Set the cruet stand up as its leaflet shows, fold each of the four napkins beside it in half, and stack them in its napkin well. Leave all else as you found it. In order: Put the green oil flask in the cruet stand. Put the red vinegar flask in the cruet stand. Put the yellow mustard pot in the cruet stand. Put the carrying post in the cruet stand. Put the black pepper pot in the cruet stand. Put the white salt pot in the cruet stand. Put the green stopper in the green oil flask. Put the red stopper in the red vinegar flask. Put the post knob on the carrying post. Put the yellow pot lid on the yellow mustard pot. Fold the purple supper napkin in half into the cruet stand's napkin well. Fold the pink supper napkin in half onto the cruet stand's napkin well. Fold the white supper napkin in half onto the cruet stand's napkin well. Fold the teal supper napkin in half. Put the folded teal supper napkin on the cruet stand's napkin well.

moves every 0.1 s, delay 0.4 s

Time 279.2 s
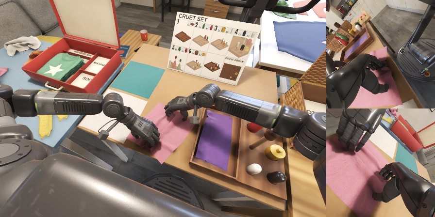C557 R515648338501600500408501539060t515509624i521584625m504585625r488585622l472587610e595579283 L479648309498600501408498538060t515491624i521416625m504416625r487415622l473413609e388572305 E520554

R505502496
R506502496i499500500m500498501
R506502496m501496501
R506503495m501494501
R505503496m501491500 Lm500505500
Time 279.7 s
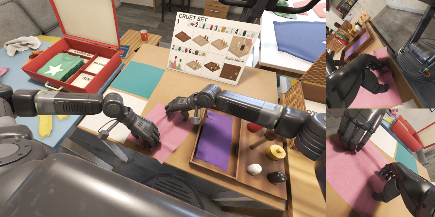C557 R516648337501600500408501539062t515509624i522584625m503589625r488585622l472587610e596579282 L479648308499600501408498538060t515491624i521416625m504416625r487415622l473413609e388572304 E520554

R505503496m501490500
Rm501488499
Rm501489499
Rm501489499
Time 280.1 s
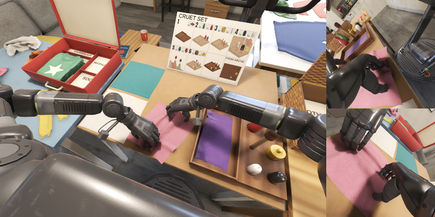C557 R517647336501600501408501539064t515509624i521584625m503592626r488585622l472587610e597578281 L479648308499600501408498538060t515491624i521416625m504416625r487415622l473413609e388572304 E520554

hold
Lm500504500
hold
hold
